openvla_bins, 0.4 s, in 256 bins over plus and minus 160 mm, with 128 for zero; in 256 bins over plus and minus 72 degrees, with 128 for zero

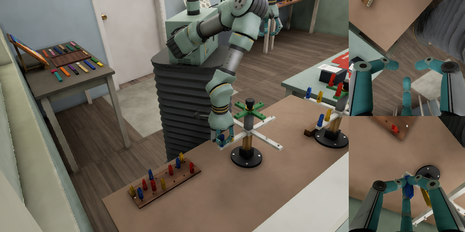R 187 99 994, 14 80 58, 76 -46 46, 5, tips 0 -9 144, 12 3 144, -9 3 145. L 477 -419 1295, 10 83 55, -94 27 -23, 38, tips 0 27 132, 23 -13 132, -23 -13 132. Base. Camera 829, -10 -83 -55

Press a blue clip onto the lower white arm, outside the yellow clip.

129 131 131 128 128 128 0 128 128 128 128 128 128 128 128 128 128 128 129 128 128 128 67 128 128 128 128 128 128 128 128 128 128 128 128
